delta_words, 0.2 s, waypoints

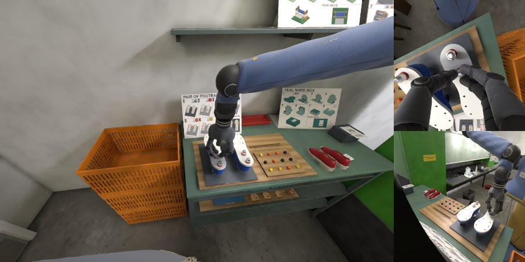R 102 488 420, 0 100 0, -94 0 35, 3, tips 0 -15 176, 15 9 177, -15 11 177. Base. Camera 638, 0 64 77, 100 0 0

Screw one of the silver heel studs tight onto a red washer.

R left 1 down 2 cw 24 close 3t500504499i500501501m500496498
